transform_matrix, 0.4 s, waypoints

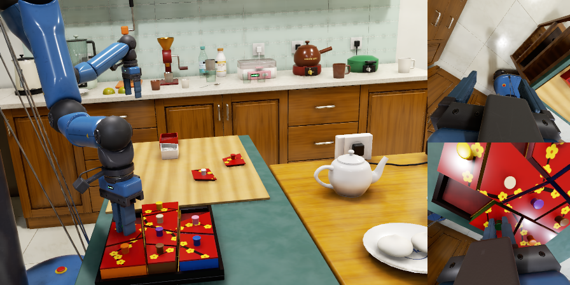R 83 -653 61, 0 0 -100, 26 -97 0, 16. L 555 298 168, 0 0 -100, 0 -100 0, 94. Base. Camera -231 -1492 531, 53 79 -31, 82 -57 -5
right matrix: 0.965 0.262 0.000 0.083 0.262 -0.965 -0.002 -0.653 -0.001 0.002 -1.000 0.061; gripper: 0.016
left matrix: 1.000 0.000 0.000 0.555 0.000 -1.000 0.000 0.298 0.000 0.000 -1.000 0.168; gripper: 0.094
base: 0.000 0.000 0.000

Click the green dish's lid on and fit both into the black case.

right matrix: 0.965 0.262 -0.001 0.083 0.262 -0.965 -0.003 -0.652 -0.002 0.003 -1.000 0.061; gripper: 0.034
